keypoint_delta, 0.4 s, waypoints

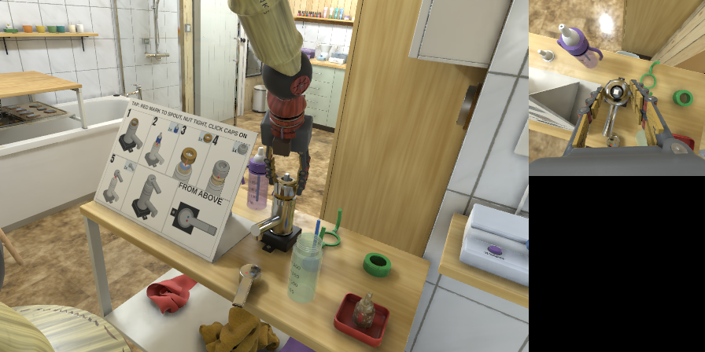R 76 336 689, 12 90 42, 96 0 -28, 53. Camera 503, 3 43 90, 100 -8 0

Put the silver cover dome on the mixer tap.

R500511500509499498490499503
